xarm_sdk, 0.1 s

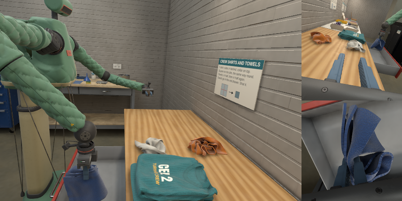R 398 -750 862, 0 2 -100, 0 100 2, 9. L 790 166 1029, 3 -100 -7, -100 -3 0, 30. Base. Camera 542 -1461 1387, 16 96 -24, 99 -14 7
right.set_servo_cartesian([398.4, -749.9, 861.8, 178.7, -0.1, 179.8])
right.set_gripper_position(71)
left.set_servo_cartesian([790.5, 165.8, 1029.1, -179.3, -85.9, -89.0])
left.set_gripper_position(231)
base.move(0.0, 0.0, 0.0)

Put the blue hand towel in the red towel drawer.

right.set_servo_cartesian([397.8, -714.0, 860.9, 171.3, 0.0, 179.3])
right.set_gripper_position(35)
left.set_servo_cartesian([790.5, 165.6, 1029.1, -179.4, -85.8, -88.9])
